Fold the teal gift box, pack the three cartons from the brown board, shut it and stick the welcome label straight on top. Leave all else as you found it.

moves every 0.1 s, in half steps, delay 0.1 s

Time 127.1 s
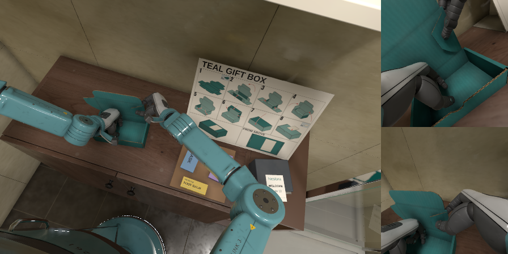C565 R471671344424564510513500599001t516532624i517551625m507545565e548627258 L450697335511599497484499401013t515473624i515434625m506457574e380607315

hold
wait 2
Rt500501500i500499500
Rt500499500i500501500
Ri500501500 Li499488501
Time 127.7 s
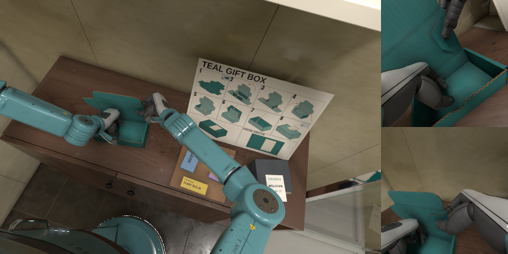C565 R472671344424564510513500599000t516533624i517550625m507545565e548627258 L450696335511599498484499401013t515473624i515434626m506457574e380607315

Rt500498500i500502500
Rt500498500i499503500
Rt500496500i499505500
Rt500489500i498518500m500499505
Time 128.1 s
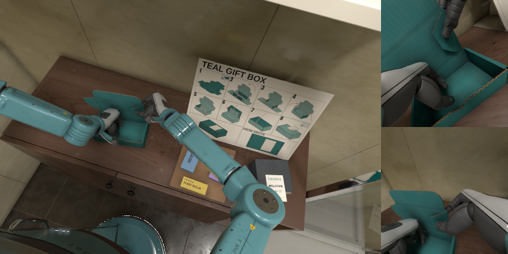C565 R471671344424564510513500599004t516530624i517553625m507545565e548627258 L450697335511599497484499401013t515473624i515434625m506457574e380607315

Rt500488500i499517499m500500504
Rt500489500i499510500m499501504
Rm499501503 Li498488501
hold
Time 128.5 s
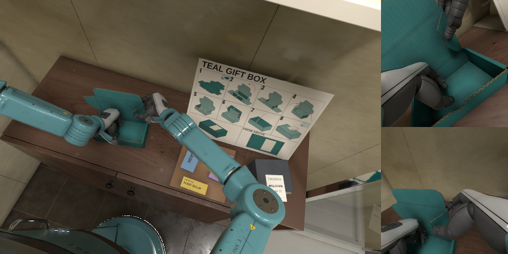C565 R471671344424564510513500599024t515518624i515569625m507545569e548627258 L450697335511599497484499401013t515473624i515434625m506457574e380607315

Rt500499500m500500502
Rt500503501i500499500m500500502
Rt500505501
Rm500500502 Li498489502
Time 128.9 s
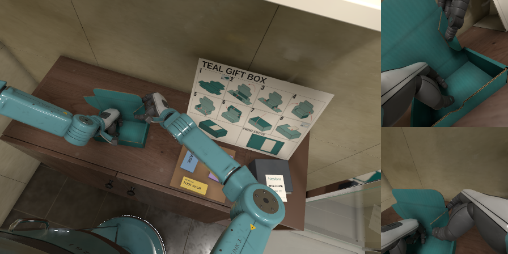C565 R471671344424564510513500599026t515516624i515569625m506545571e548627258 L450697335510599497484499401013t515473624i515433625m506457574e380607315

Rt500504500
R509502499m500499501
R520502493t500502499m500499501 Li498489502
R533502488e524486485
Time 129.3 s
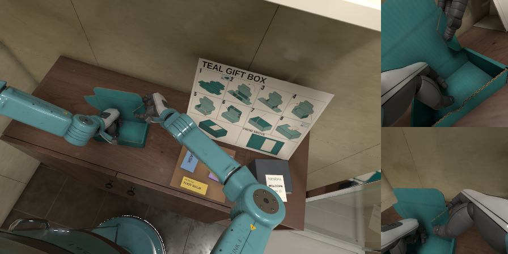C565 R472671343424564510513500599022t515520625i515569625m506544573e549627258 L450697335511599497484499401013t515473624i515433625m506457574e380607315

R545502487t500499500m500500501e532478482
R557502486t500499500e536470479
R565502485t500501500e536460479
R547502490500500500500t500503500e527468486
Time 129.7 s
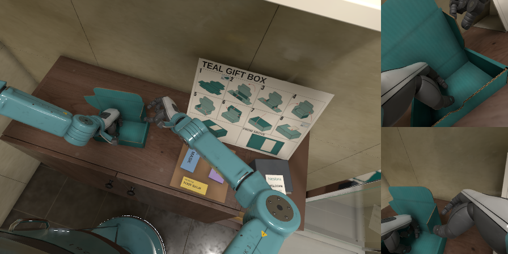C565 R481671340424564510513500599021t515521624i515569625m506544574e555623254 L450697335511599497484499401012t515473624i515434626m506457574e380607315

R519502499t500504500e511486495
Re502498499
R501500504t500502500
hold
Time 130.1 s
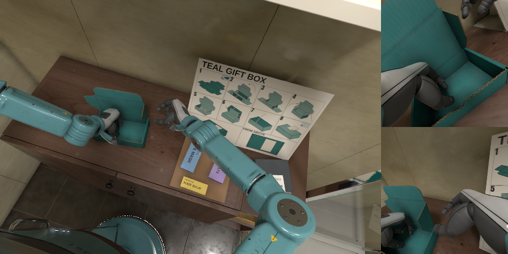C565 R488671339424564510513500599017t515524624i515569625m506544574e559619252 L450697335511599497484499401012t515473624i515434626m506457574e380607315

Li498489501
R500502500i500498500 L494518499t500501500i498488501
R495502476t500502500i500497500 L495496494t500502500i498486501
R490500445t500508498i501491498m500500498 L493466487e491466504
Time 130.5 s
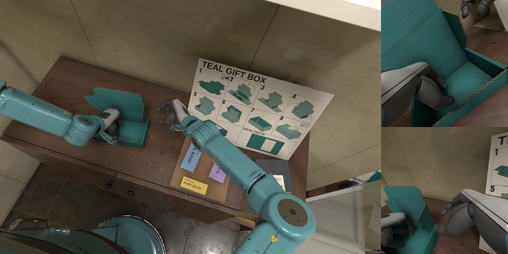C565 R487671338424564510513500599016t515525624i515568626m506544574e559619252 L450696335510599497484499401014t515473624i515432626m506457574e380607315

R483500438499500491500t500502500i500499500m500500501 L495428484i499493500e486446505
R472500448497500482500m500500501 L495404476i501507499e480436502
R463502465494500472500m500500501 L486414478498500497500i501510499e466444497
R458504479493498466500 L474434482499500491500i501509499e450460492
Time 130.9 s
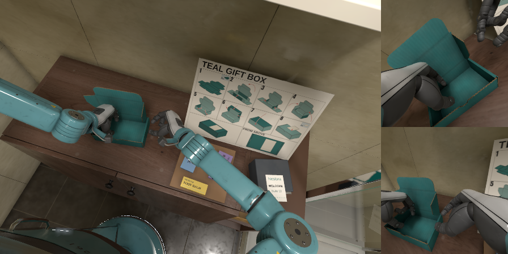C565 R483671326430571509513500599012t515528624i515566625m506544574e561626243 L448681331510599496485498401019t515475624i514424626m506457574e377598316

R454506484493498463500 L452456485499498481500e413482482
R454506484492498461500 L431474486498496470500e377506463
R453506487493500460500 L420486491496496464500i500502500e359516444
R451504494493500460500 L419490497496496461500e363520426
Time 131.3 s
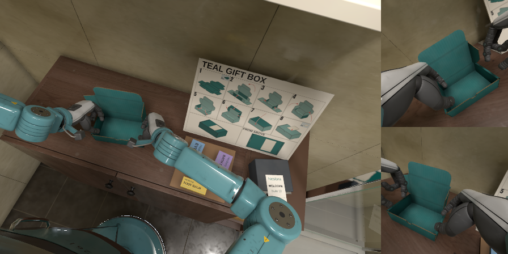C565 R473673322456590505513501599013t515527624i515566626m506544574e553627254 L435672327531595495487499401016t515475624i515430625m506457574e351594308

R444508508492500461500 L432494512495498462500
R439508525493498460500 L444498528495500462500
R442518532494498465500 L451502545495500462500
R455532533496500474500e416494548 L455502554495500462500
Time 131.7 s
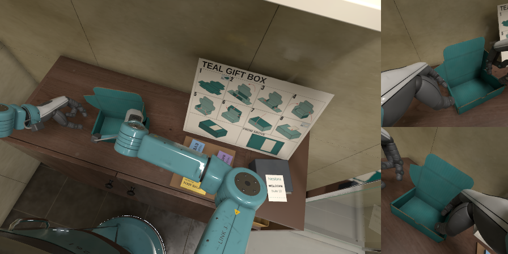C565 R463675325480598500513502599013t515527624i515566626m506544574e539625266 L424671331553584493487500401016t515475624i515431626m506457574e334598296

R473556532498500484500e440510523 L463502559495500462500
R491578529e462526503 L469504559496500464500
R500578520e478532494 L482506570497500475500
R503564515e484528492 L498504586499500488500
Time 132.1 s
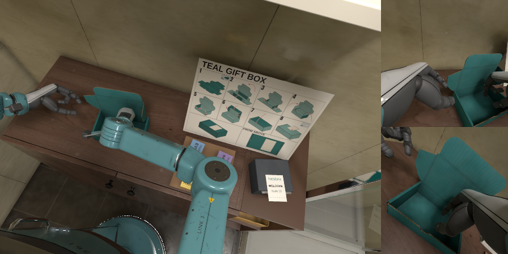C565 R459688331490599498513503599013t515527624i515566626m506544574e525627272 L417671344573567490487499401016t515475624i515431626m506457574e328603288

R503552510e487524492 L514500584
R503544508e487518492 L515500568
R501530502 L509502540
hold
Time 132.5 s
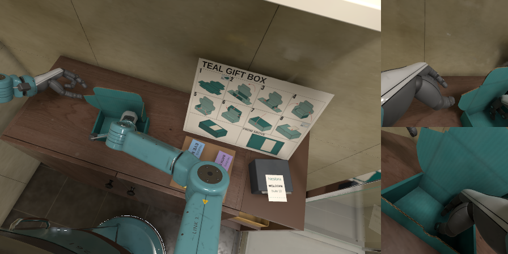C565 R459696334489599500513502599012t515527624i516563625m506544574e522632271 L419671360576565490487500401016t515475624i515431626m506457574e335605296

L501504504
Ri499504501
Ri499505501 L501500502
L514500502
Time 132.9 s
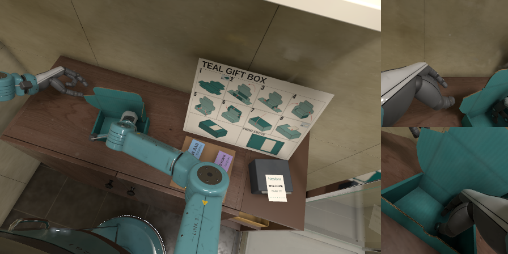C565 R459696334489599500513501599012t515527624i515564625m506544574e522632271 L420671360575565490487500401016t515475624i515431626m506457574e337605297

Ri500506501 L528502502499500498500
Rt500500501 L532502497
Ri499506502 L526500491
Ri499507502 L515500479
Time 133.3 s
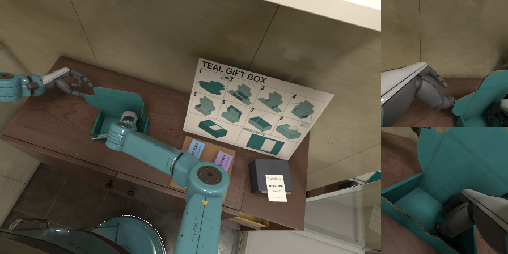C565 R459696334489599500513501599011t515528624i516565625m506544574e522632271 L425671360576564490487500401016t515475624i515431626m506457574e339606299

L505502469
Rt500499500 L506500464
Ri499508502 L513500463
Rt500498500 L523502471
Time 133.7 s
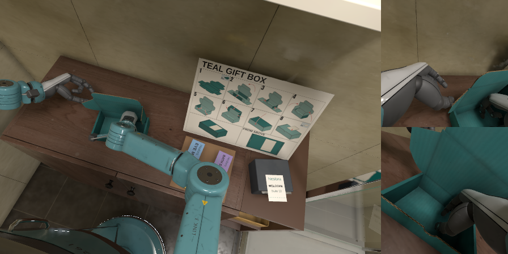C565 R459696334489599500513501599011t515528625i515564625m506544574e522632271 L427671353576564490487500401015t514474624i515431626m506457574e336607296

L531500478
Ri499509501 L535500487t502502501
L538500497e520502518
Ri499510502 L535502504t503502501e525500521
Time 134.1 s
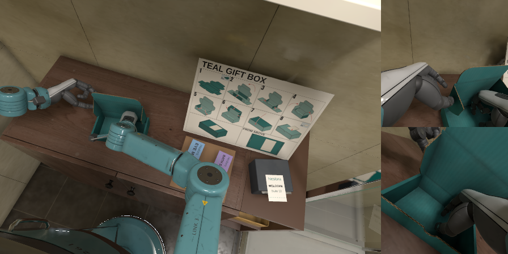C565 R459696334489599501513501599011t515528624i515564625m506544574e522632271 L433671348576564490487500401015t514474624i515431626m506457574e337609296

Ri499510502 L530502511t503501500
L521502509
Rt500498501i499511502 L514502505
L507502503t501499500
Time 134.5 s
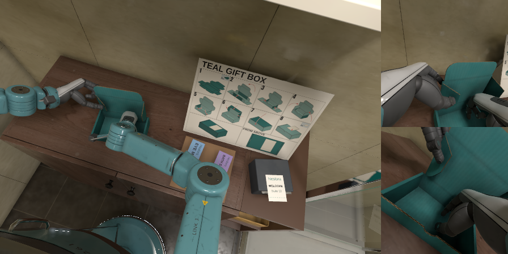C565 R459696334489599501513501599011t515528624i515564625m506544574e522632271 L439671349576564490487499401017t516476625i515431626m506457574e341609300

Ri499512502
Rt500497500
Ri499512502
Rt501496500 Lt500499500i500503500
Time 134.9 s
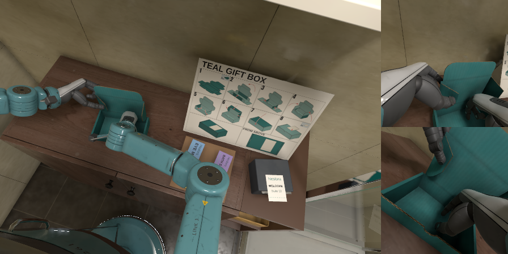C565 R459696334489599500513501599011t515528624i515565625m506544574e522632271 L439671349576564490487500401017t516476625i515431626m506457574e342609301

Ri499513502 Lt499499500i500506500
L498502501i500506500
Li500506500
Ri499514502 Li501506500
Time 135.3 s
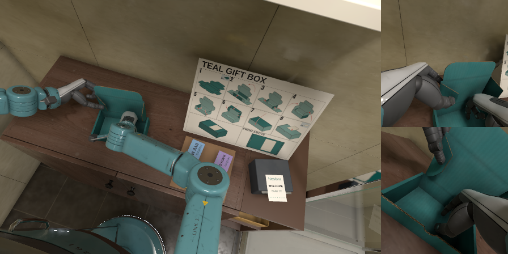C565 R459696334489599501513501599013t515526624i515565625m506544574e522632271 L439671349576564490487500401014t515475625i515436626m506457574e342609300

Rt500499501 Li501506500
Li501507500
Ri499515502 Li500506500
Li501507499
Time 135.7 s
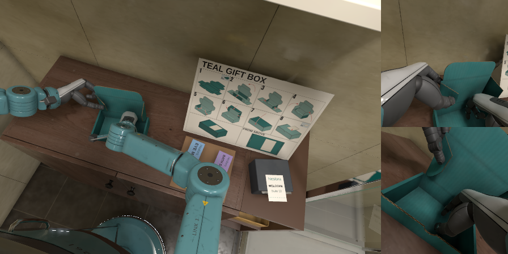C565 R459696334489599500513501599013t515527625i515565625m506544574e522632271 L439671349576564490487500401010t515476625i516444626m506457574e342609300

Rt500499500 Lt500493499i500504498
Lt501488497i501506497m501500497
hold
Ri498515501 L500502503i501507498m500500497
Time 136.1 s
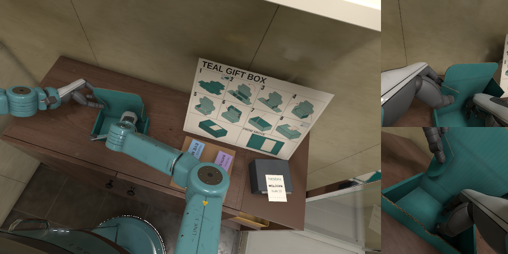C565 R459696334489599501513501599013t515527625i515565625m506544574e522632271 L439671349576564490487500401001t516468623i517448625m506457572e342609300

Lt500496499m500500497
Lt500499500i501504499m500500497
Rt500499500i498514502 Lm500500497
Rt500502500i499505501 Lt500498500m500500497
Rt501506499i501496500m500500498
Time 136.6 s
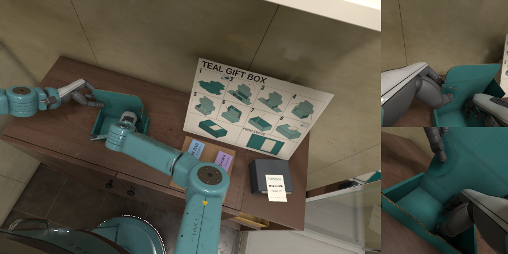C565 R459696334489599500513501599014t515527624i515567625m506544574e522632271 L439671349576564490487500401000t516468623i517450624m506457568e342609300

Rt501511497i501492498m500500497 Lm500499498
Ri501491498m500500497 Li500503499
Rt501507498i501494498m500500497 Lt500497499
Rt499492502i499503502m500500503
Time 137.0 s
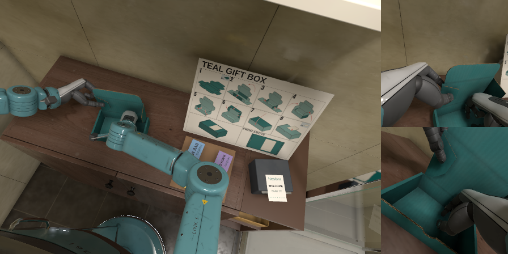C565 R459697335489599501513501599002t516536622i516563624m506544571e522632271 L439671349576564490487499401000t516467623i517450624m506456565e342609300

Rt499491503i499505502m500500502
Ri499505502m500500502
Rt500495501i499505502m500500501
Rt500494501 Lt500498500
